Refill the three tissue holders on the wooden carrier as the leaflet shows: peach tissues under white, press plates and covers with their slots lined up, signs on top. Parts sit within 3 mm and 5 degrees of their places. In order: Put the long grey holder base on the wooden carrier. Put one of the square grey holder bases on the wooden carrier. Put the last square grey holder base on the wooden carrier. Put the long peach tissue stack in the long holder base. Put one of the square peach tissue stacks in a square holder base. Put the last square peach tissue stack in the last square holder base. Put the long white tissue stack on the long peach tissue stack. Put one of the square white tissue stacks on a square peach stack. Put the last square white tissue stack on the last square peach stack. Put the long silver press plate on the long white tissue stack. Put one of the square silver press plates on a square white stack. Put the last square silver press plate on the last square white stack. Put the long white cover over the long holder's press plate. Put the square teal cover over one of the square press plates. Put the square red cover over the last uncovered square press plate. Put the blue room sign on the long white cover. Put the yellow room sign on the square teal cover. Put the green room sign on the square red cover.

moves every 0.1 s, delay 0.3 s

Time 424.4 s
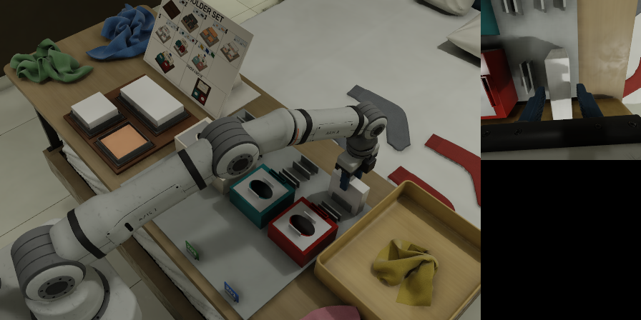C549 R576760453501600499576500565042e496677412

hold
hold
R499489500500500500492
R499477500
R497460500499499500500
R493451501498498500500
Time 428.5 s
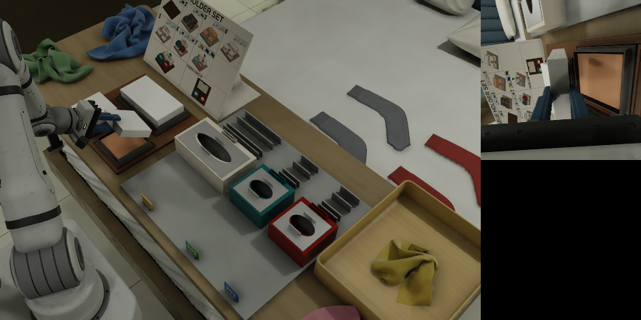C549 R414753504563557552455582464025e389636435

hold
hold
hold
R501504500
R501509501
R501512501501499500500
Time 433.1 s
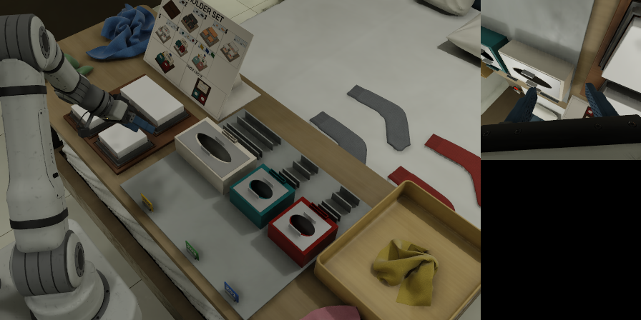C549 R439749493564576507437548561073e405630432

R530498497511533511500
R530499498511533511500
R530500499511533511500
R530501499511532511500
R530501498510532511500
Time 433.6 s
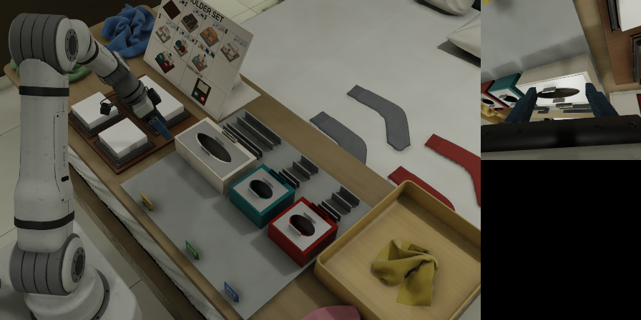C549 R454747491547588492475522594073e418629431

R530502499509533511500
R530503500509533511500
R530503500510533511500
R529503500510531510500
R526504500509529509500
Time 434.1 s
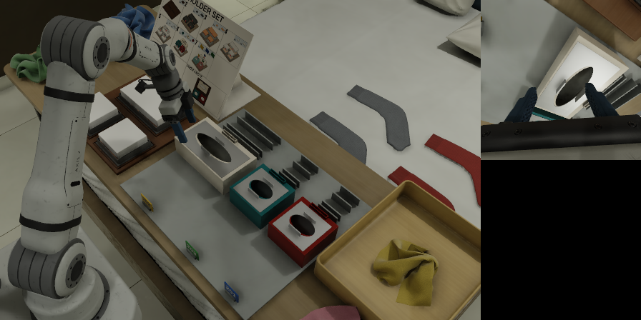C549 R469748490523597489529504595073e432631429

R519510500506521507500
R512513501503513505500
R505509500501505502500
R501504500
hold
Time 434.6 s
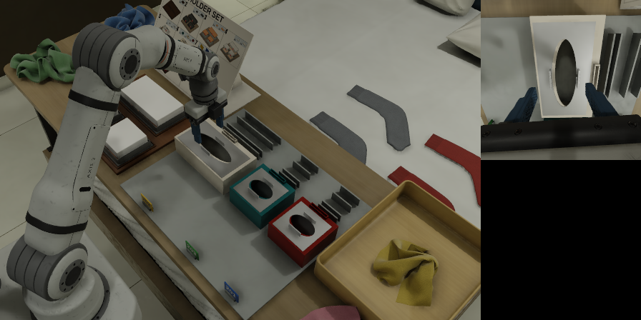C549 R483750490502600498572500569073e445634428

hold
hold
R500506500
R500514500501500500500
R500519500
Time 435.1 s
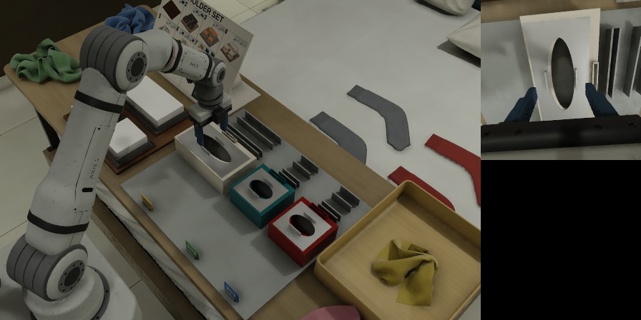C549 R484753490501600499575501566073e447635429

R500519500
R500517500
R500514500
R500510500
R500506500
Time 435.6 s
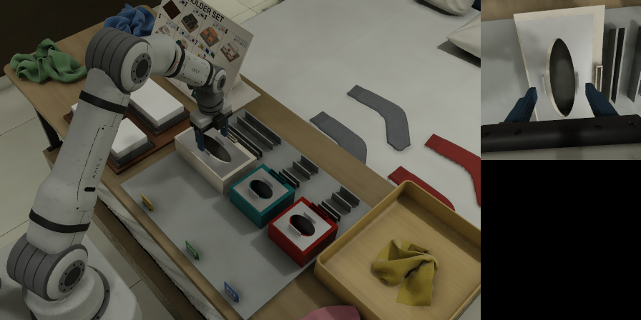C549 R484759490500600499575500566073e448638431

hold
R500500500
R500499500500500500471
hold
R500500500
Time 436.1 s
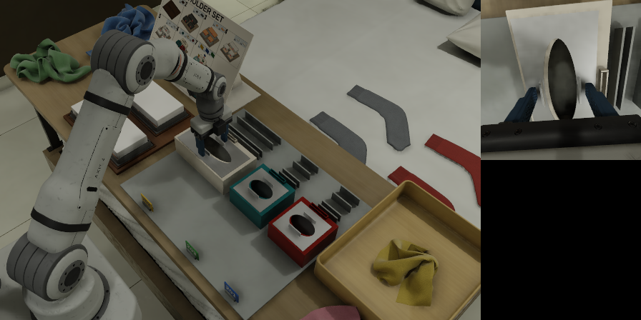C549 R484764490500600499575500566073e449641433

hold
hold
hold
hold
hold
R499490500
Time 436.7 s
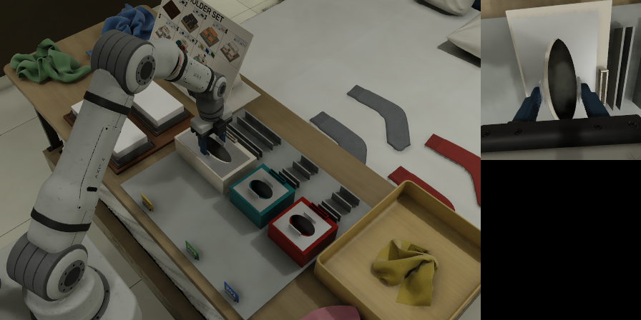C549 R484764490500600499575500566058e449641433

R496481503
R486478515
R474483528
R466491538
R463496541
R462500542
R461500543
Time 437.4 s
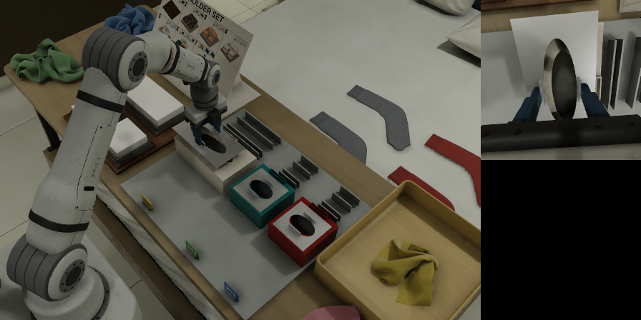C549 R479757496501600499575500566058e445638433

R461501542
R462500542
R462500542
R462500543
R461500542
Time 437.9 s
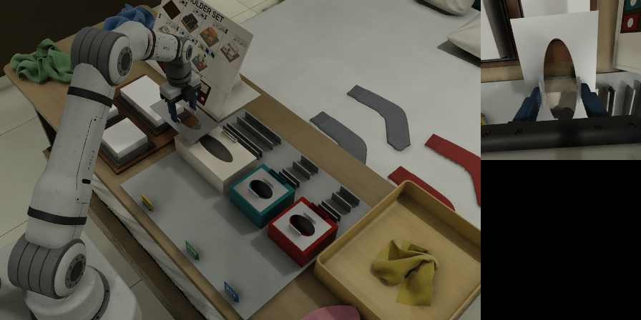C549 R460757517501600499576500566058e435646444

R462502542
R465507539
R469514533
R480518522
R490517511
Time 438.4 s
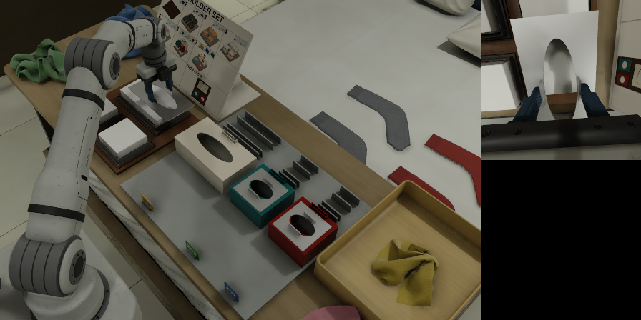C549 R442757539501600499576500566058e426661456

R497510503
hold
R500500500
hold
hold
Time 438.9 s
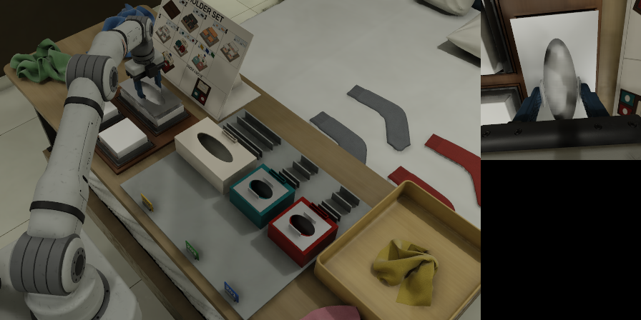C549 R433764549501600499576500566058e422675462

R500503500
R500507500501500500500
R500510500
R500509500500500500514
R500505499
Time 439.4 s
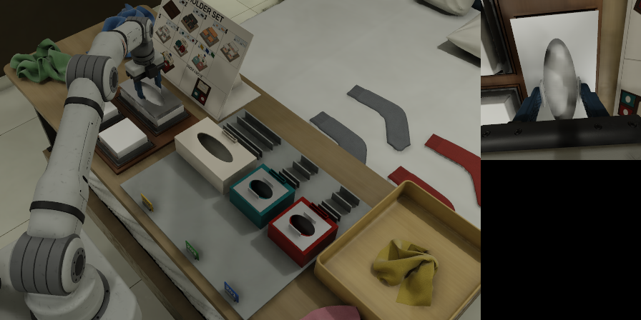C549 R433765549501600500576500566058e422675462

hold
hold
hold
hold
R500490500
